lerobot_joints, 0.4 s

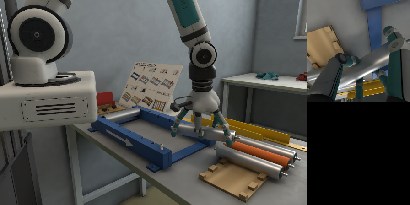R joints 1 26 129 19 20 -68, 483 21 101, 10 11 -99, 65 74 15, 50, tips 0 -14 146, 86 -28 146, 23 36 151, -23 36 151, -86 -28 146. Torso joints 732. Base. Camera 167 -577 378, 25 94 -26, 97 -26 -2
{"j1.pos": 1.1, "j2.pos": 25.8, "j3.pos": 129.1, "j4.pos": 19.5, "j5.pos": 20.1, "j6.pos": -68.1, "grip.pos": 32, "thumb_x.pos": 0.0, "thumb_y.pos": -13.8, "thumb_z.pos": 145.6, "index_x.pos": 85.9, "index_y.pos": -27.7, "index_z.pos": 146.1, "middle_x.pos": 22.6, "middle_y.pos": 36.0, "middle_z.pos": 150.8, "ring_x.pos": -23.4, "ring_y.pos": 35.9, "ring_z.pos": 150.7, "little_x.pos": -85.9, "little_y.pos": -27.7, "little_z.pos": 146.1, "t1.pos": 732.4, "forward.pos": 0.0, "left.pos": 0.0, "turn_left.pos": 0.0}

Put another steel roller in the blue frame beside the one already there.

{"j1.pos": -12.7, "j2.pos": 22.5, "j3.pos": 132.5, "j4.pos": 14.8, "j5.pos": 21.7, "j6.pos": -66.5, "grip.pos": 22, "thumb_x.pos": 0.0, "thumb_y.pos": -0.4, "thumb_z.pos": 137.9, "index_x.pos": 85.6, "index_y.pos": -27.6, "index_z.pos": 146.2, "middle_x.pos": 19.9, "middle_y.pos": 26.7, "middle_z.pos": 149.0, "ring_x.pos": -20.7, "ring_y.pos": 27.0, "ring_z.pos": 149.0, "little_x.pos": -85.6, "little_y.pos": -27.6, "little_z.pos": 146.2, "t1.pos": 732.5, "forward.pos": 0.0, "left.pos": 0.0, "turn_left.pos": 0.0}
